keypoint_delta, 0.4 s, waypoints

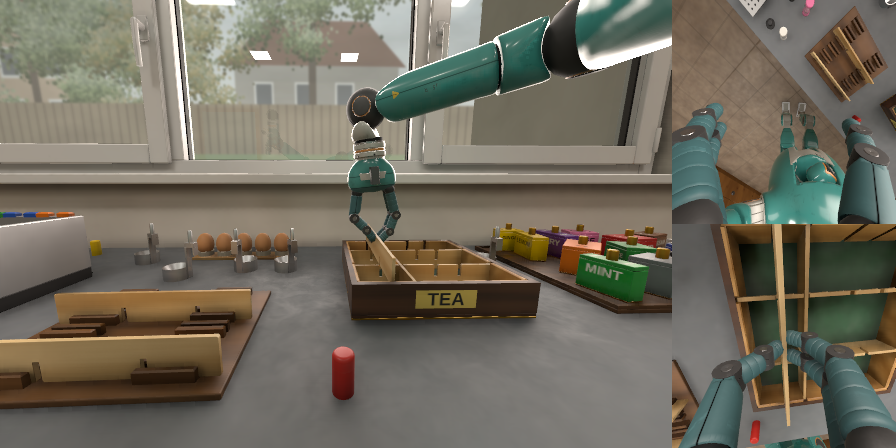R 80 101 490, 11 99 4, 99 -11 2, 0, tips 0 -8 145, 12 8 146, -12 8 147. L -378 -214 71, 0 100 0, 69 0 72, 126, tips 0 75 145, 12 -74 147, -12 -74 147. Base. Head -46 9. Camera 202, 0 16 99, 100 0 0

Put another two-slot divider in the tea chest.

R499516501496501502505500502t500529482i500474485m500473485 L500499500499500500499500500 B500500500
